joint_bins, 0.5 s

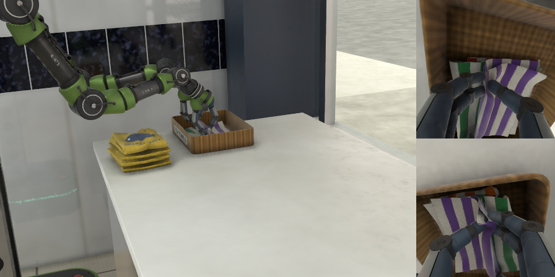R joints -15 23 79 -14 -56 -157, 691 -75 73, 14 5 -99, -99 7 -14, 0, tips 0 -6 142, 12 11 144, -12 11 147. L joints -15 23 79 -14 -56 -156, 688 80 72, 14 -5 -99, 99 8 13, 0, tips 0 10 145, 12 -9 146, -12 -5 146. Torso joints 660. Base. Camera 143 -1897 644, 28 91 -30, 95 -30 -5

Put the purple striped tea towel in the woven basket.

128 126 128 128 126 128 0 128 128 128 128 128 128 128 128 128 128 126 129 130 127 128 0 128 128 128 128 128 128 128 128 128 128 128 128 128
